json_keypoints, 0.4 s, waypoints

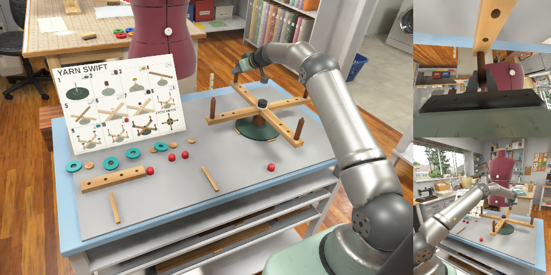R 881 -140 163, 74 20 -64, -26 96 -1, 17. Base. Camera -119 496 714, 70 -36 -62, -42 -91 5
{"arm": {"points": [792.0, -163.2, 239.6, 886.0, -157.5, 163.0, 876.4, -122.0, 162.6]}, "base": [0.0, 0.0, 0.000]}

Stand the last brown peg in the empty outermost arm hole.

{"arm": {"points": [792.3, -163.0, 239.8, 888.2, -166.6, 162.6, 874.1, -113.2, 162.5]}}
